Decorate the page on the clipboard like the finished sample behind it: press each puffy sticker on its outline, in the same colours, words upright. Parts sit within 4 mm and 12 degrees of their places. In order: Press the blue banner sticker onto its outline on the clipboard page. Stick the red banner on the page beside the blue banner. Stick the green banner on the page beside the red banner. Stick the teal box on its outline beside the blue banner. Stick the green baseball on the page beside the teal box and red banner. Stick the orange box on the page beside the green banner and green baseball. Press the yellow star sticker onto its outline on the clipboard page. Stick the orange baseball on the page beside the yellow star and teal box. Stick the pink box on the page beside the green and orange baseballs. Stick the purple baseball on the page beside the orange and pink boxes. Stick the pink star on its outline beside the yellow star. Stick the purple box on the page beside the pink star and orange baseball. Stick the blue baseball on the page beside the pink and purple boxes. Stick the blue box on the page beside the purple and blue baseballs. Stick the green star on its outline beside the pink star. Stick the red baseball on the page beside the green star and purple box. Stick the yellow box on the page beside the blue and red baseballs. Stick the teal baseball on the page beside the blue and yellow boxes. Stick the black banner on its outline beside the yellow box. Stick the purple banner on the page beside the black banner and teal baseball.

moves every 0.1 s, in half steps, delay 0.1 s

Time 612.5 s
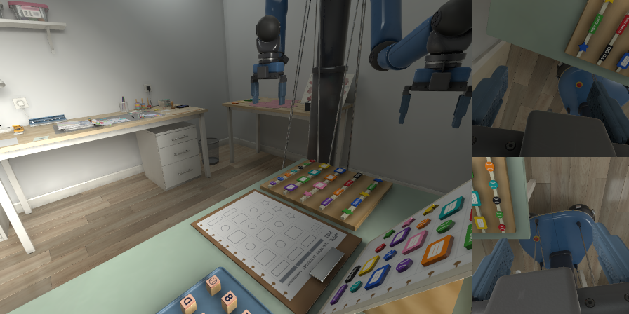C522 R525528449500600500420500560094e542493524 L616537386500600500420500560094e630495463

hold
B502496502
B506486506
B512472512
B518459517
B522451520
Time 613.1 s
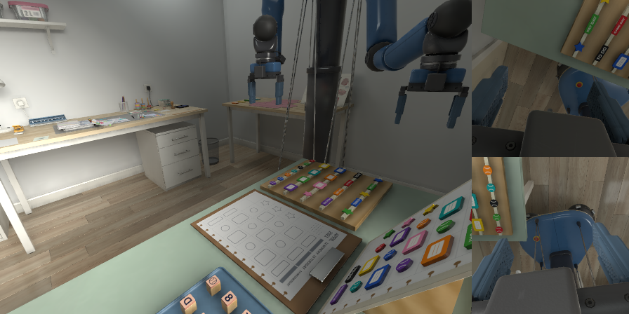C522 R518528449499600500418499557094e531493525 L612537389499600500418499557094e622495467

B524448522
B523450522
B520456520
B516465516
L510502499 B510477511
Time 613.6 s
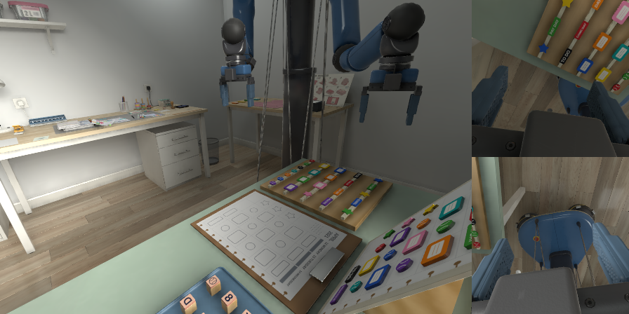C522 R496529449501600500414501551094e509493525 L594537396500600500414500551094e603495473

B504491504
B501498501
B503498502
B506493504
B510489506
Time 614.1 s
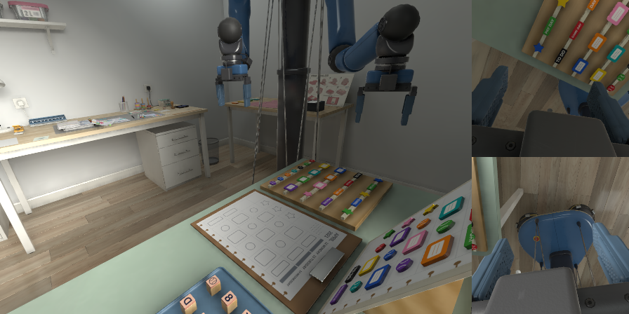C522 R495528448500600500413500550094e502493524 L593537396500600500413500550094e597495474

B513486508
B516483509
B517480511
B519478513
B522477514
